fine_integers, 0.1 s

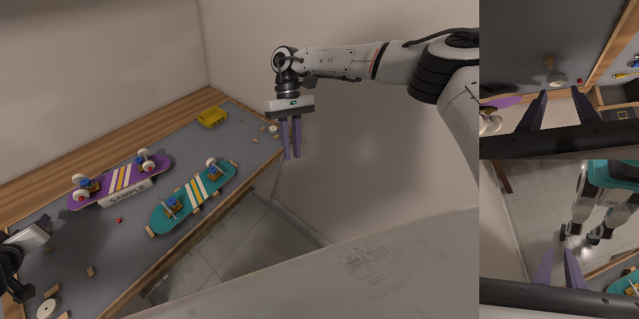R 422 -268 944, -57 1 -82, 1 100 0, 21. L 454 503 847, 71 41 -57, -50 87 0, 52. Base. Camera 142 -21 1349, 59 -17 -79, -28 -96 0
42165,-26780,94356,-140,-25324,-92,2114,45366,50290,84668,-5665,21246,2977,5195,0,0,0

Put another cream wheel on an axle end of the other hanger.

42183,-26772,94344,-162,-25309,-99,2114,45399,50276,83076,-5670,21222,2942,5194,6,3,2
